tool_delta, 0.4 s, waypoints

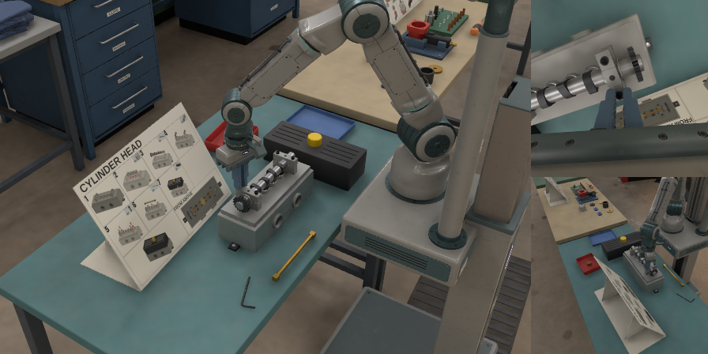R -64 986 1241, 1 100 0, -75 0 -67, 9. Camera 1144, 0 61 79, 100 0 0

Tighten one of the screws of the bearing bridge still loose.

R500500501500500611491
